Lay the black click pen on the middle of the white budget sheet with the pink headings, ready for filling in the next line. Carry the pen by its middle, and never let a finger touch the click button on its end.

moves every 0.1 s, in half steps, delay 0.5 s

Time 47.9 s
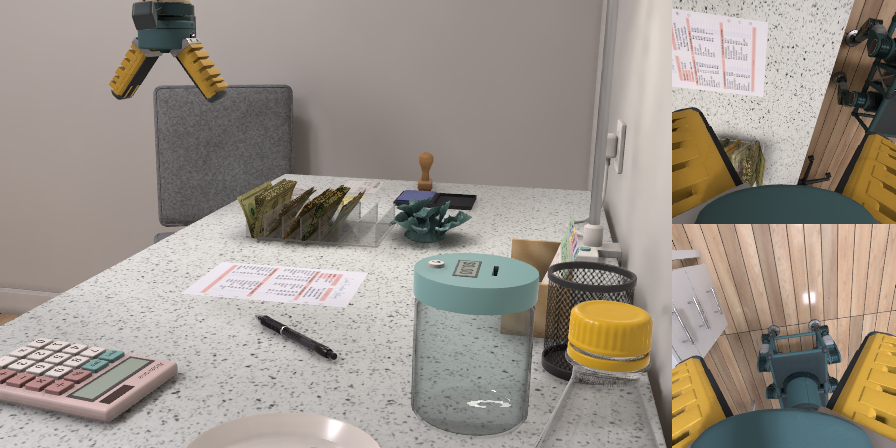C513 R278517419500600500403500525087e263432494 L452522512500600500403500525087e397411528

hold
L512504485500494500500
L529510460500482500500
L547520435500472500500
L559528421500464500493
L563538416500460500500
L563544416500458500490
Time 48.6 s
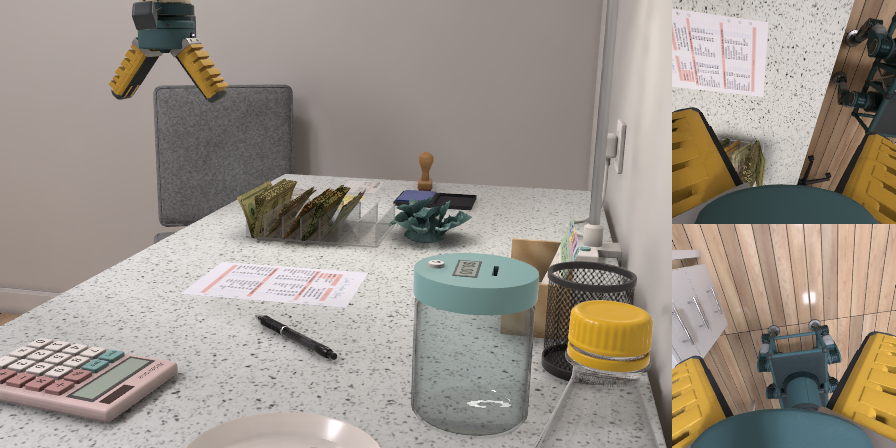C513 R278517419500600500403500525087e263432494 L452522512500600500403500525087e397411528

L561552420500460500500
L558558423499460498489
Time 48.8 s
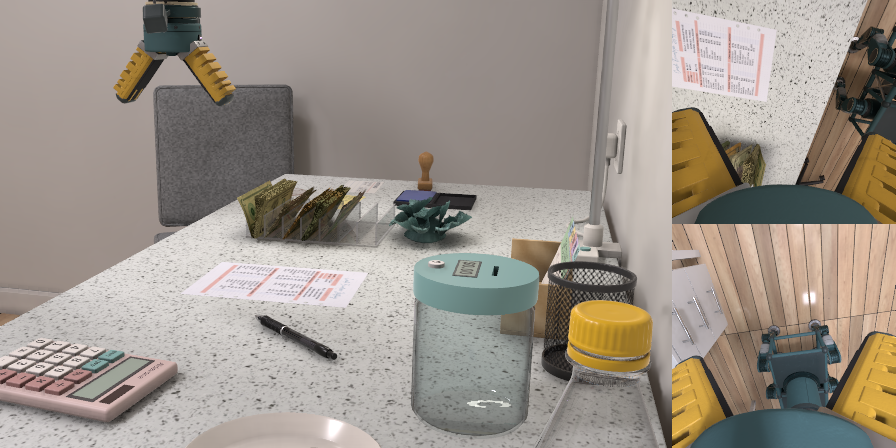C513 R278517419500600500403500525087e263432494 L456523507500600500402500517087e400413527

L557566425499460498500
L555570426499458498489
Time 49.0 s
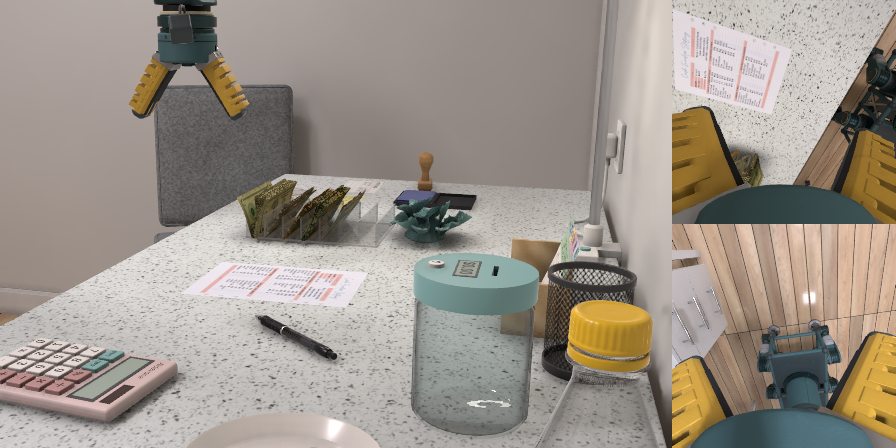C513 R278517419500600500403500525087e263432494 L462527499500600500400500504081e406417524

L552576432499458498500
L548580437499460498500
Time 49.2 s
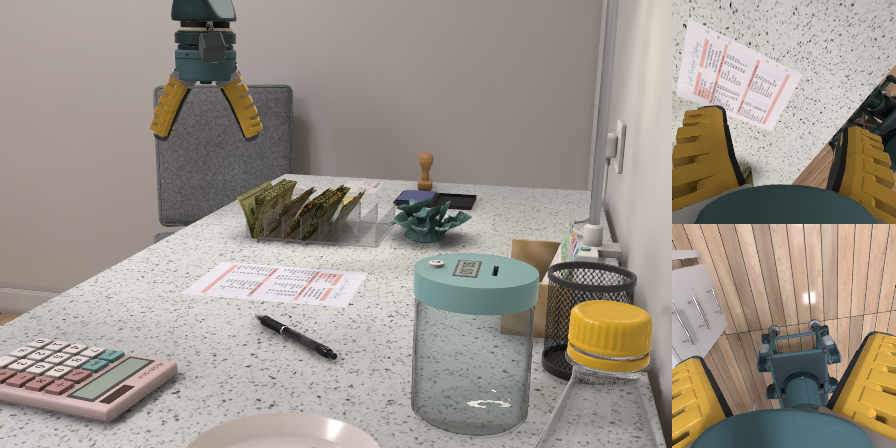C513 R278517419500600500403500525087e263432494 L468532490499600500401499489072e412423519

L543576445499464498500
L533566455499470498500
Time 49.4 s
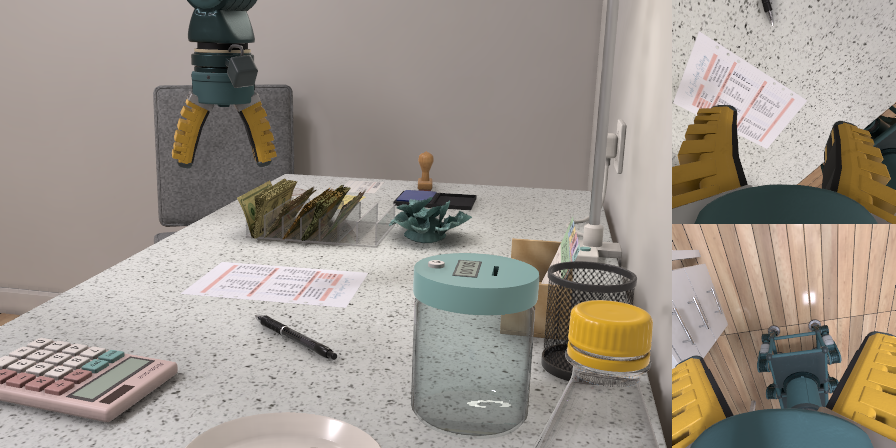C513 R278517419500600500403500525087e263432494 L474538482499600500403499475063e418430513

L522546472499478498500
L510522489
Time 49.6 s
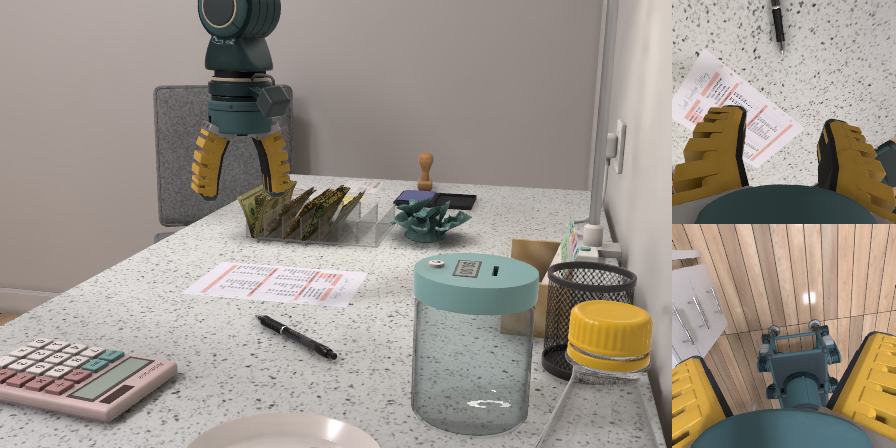C513 R278517419500600500403500525087e263432494 L480545474499600500408499461054e423439507

hold
hold
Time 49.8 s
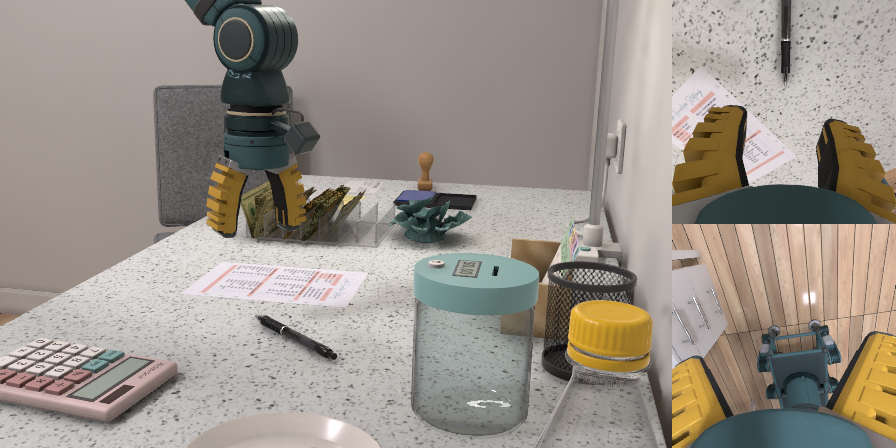C513 R278517419500600500403500525087e263432494 L484553468499600500414499449054e427449501

hold
hold
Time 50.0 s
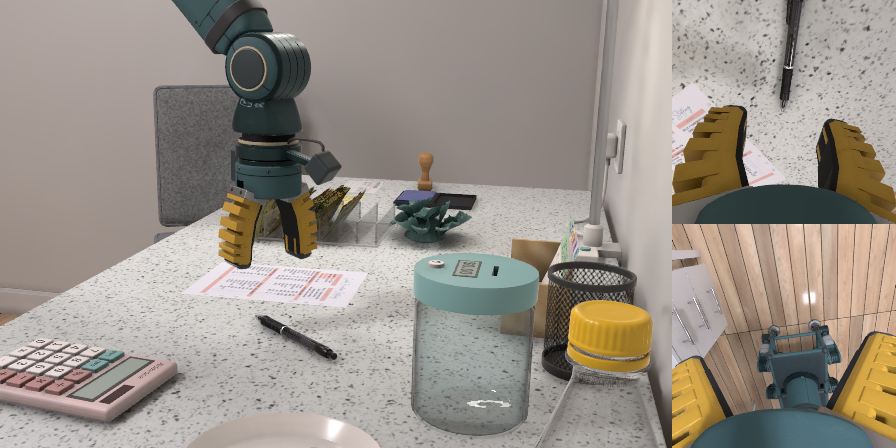C513 R278517419500600500403500525087e263432494 L487560463499600500420499440054e429458497

L513514483500500500486
L523530469500500500472
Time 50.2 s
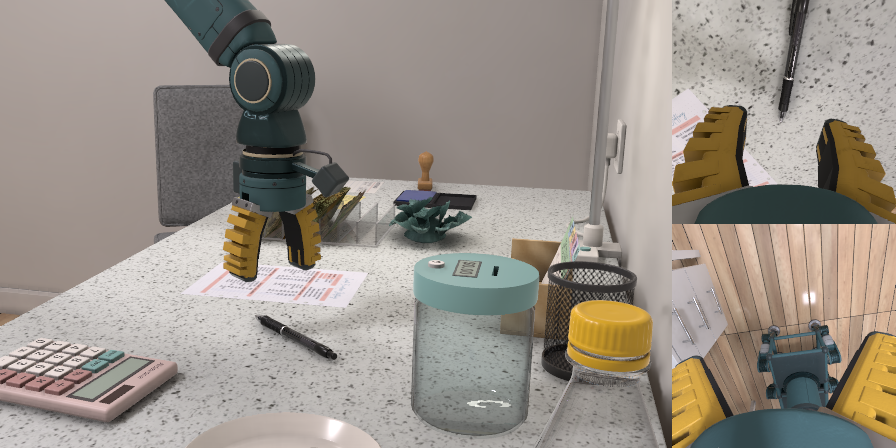C513 R278517419500600500403500525087e263432494 L488561463500600500421500438054e430461496

L524550466
L517556475500500500473
L509552487
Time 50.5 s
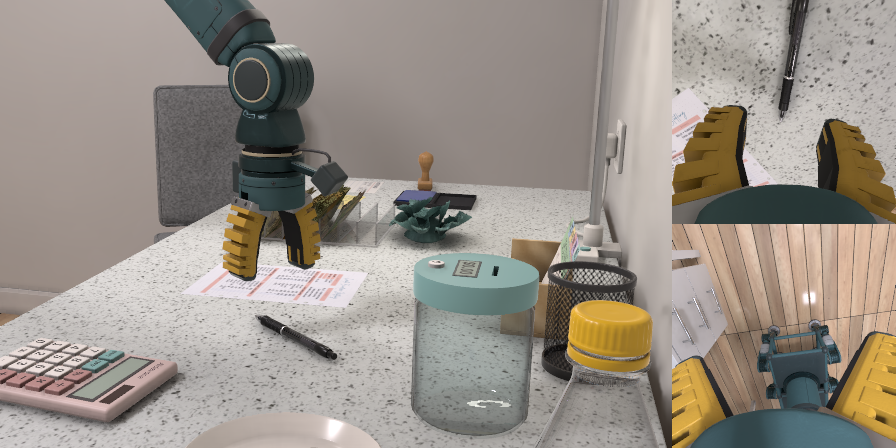C513 R278517419500600500403500525087e263432494 L488561463500600500421500438054e429461496

L502546496
L502536499
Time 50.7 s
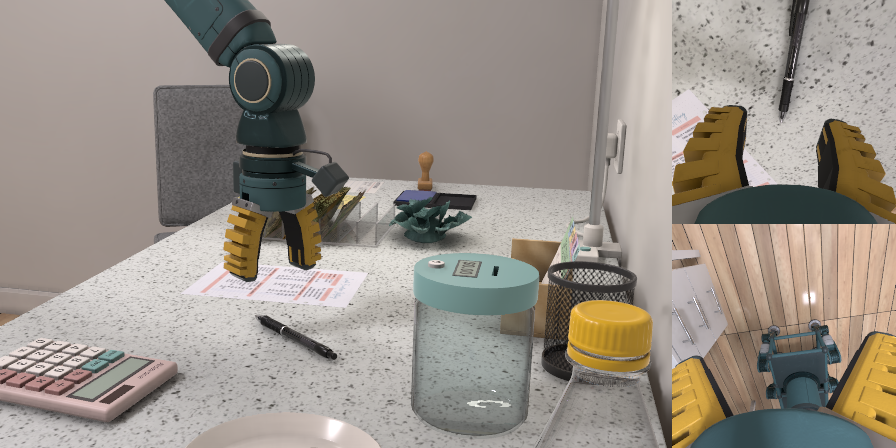C513 R278517419500600500403500525087e263432494 L489562462500600500421500438054e430463495

L500526500
L500512500
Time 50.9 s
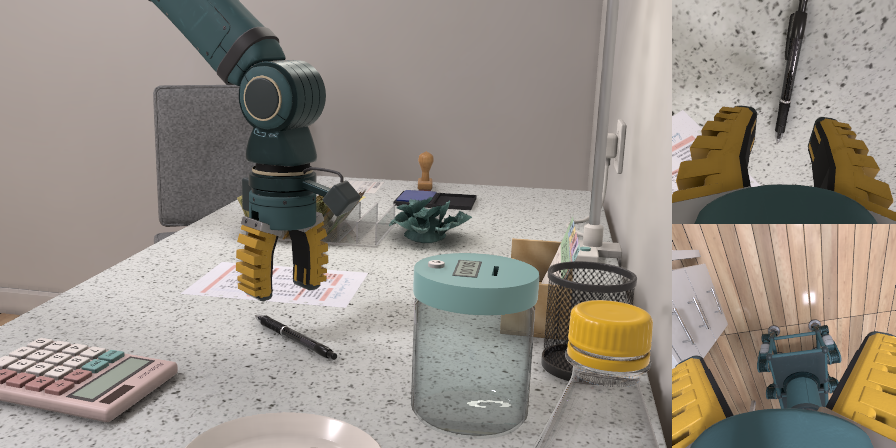C513 R278517419500600500403500525087e263432494 L492567458500600500421500438032e431470493

L500508500500500500481
L500510500
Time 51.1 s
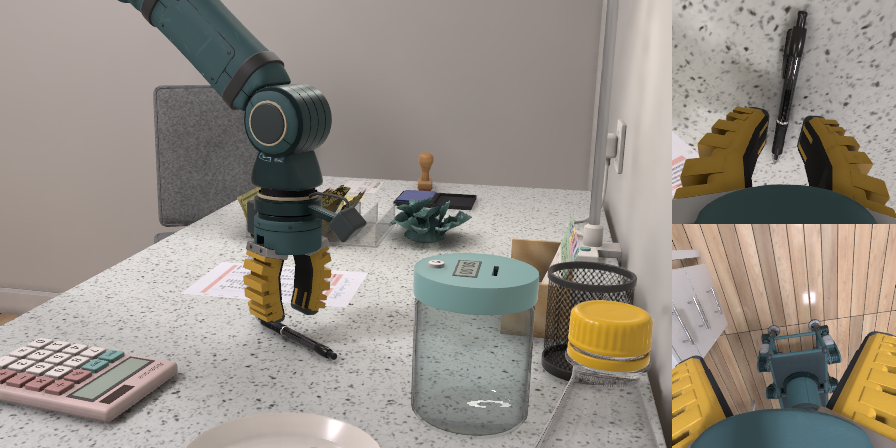C513 R278517419500600500403500525087e263432494 L493572456499600500421500438026e432477492

L500512500
hold
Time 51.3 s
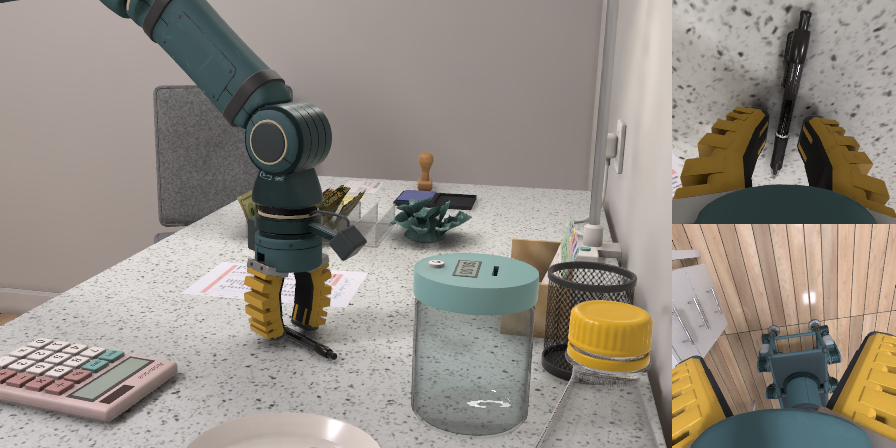C513 R278517419500600500403500525087e263432494 L493576456500600500421500438026e432480492

hold
hold
